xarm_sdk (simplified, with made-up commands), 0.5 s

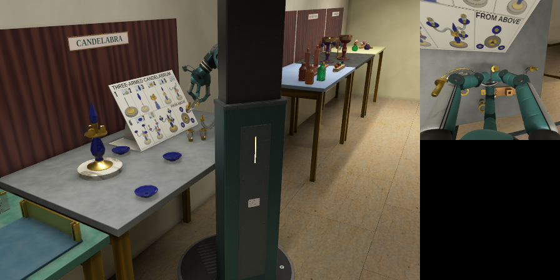R 354 56 177, 40 7 -91, 22 -97 2, 10, tips 0 -10 149, 9 5 150, -16 10 152. Base. Camera -1264 518 587, 89 -29 -35, -31 -95 -2
arm.set_servo_cartesian([354.3, 56.3, 177.4, 178.5, -24.2, 13.6])
arm.set_gripper_position(56)
arm.move_thumb(0.0, -10.2, 148.9)
arm.move_index(8.8, 5.1, 149.6)
arm.move_middle(-16.5, 9.5, 152.4)
base.move(0.0, 0.0, 0.0)

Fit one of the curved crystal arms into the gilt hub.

arm.set_servo_cartesian([337.8, 122.6, 187.8, 169.3, -30.7, 50.2])
arm.set_gripper_position(37)
arm.move_thumb(0.0, 3.7, 140.6)
arm.move_index(-13.2, -7.3, 132.9)
arm.move_middle(13.2, -7.9, 132.1)
base.move(-0.1, 0.0, 0.0)
